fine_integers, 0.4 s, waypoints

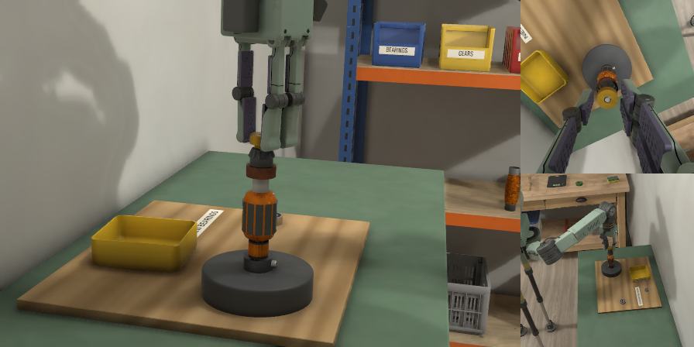R 668 -47 1019, 0 1 -100, -86 51 1, 35. Camera 502 691 1160, 21 -95 -24, -97 -23 3
66759,-4739,101887,-15509,27314,109,3478

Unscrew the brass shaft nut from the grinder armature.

66776,-4721,101906,-15494,27325,107,1766
